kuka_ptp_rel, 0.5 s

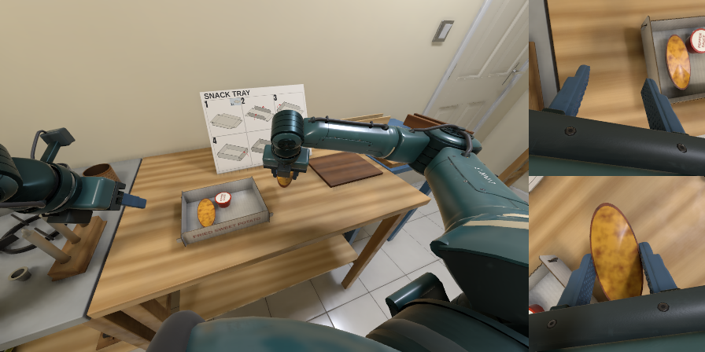R joints 85 53 -81 119 62 -100 95, 476 -255 92, 40 -26 -88, -55 -83 0, 49. L joints 77 50 -63 127 -113 86 48, 461 142 144, 53 -22 -82, -39 -92 -1, 60. Torso joints 280. Base. Camera 109 -33 420, 72 -30 -62, -39 -92 0

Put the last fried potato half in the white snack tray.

R: PTP_REL {A1 1.92, A2 -9.85, A3 -1.87, A4 0.63, A5 1.07, A6 4.83, A7 -7.89}
R: GRIP(43.0)
L: PTP_REL {A1 0.80, A2 -0.26, A3 0.44, A4 -0.30, A5 0.89, A6 0.68, A7 -0.11}
SET_torso({t1 -6.1})
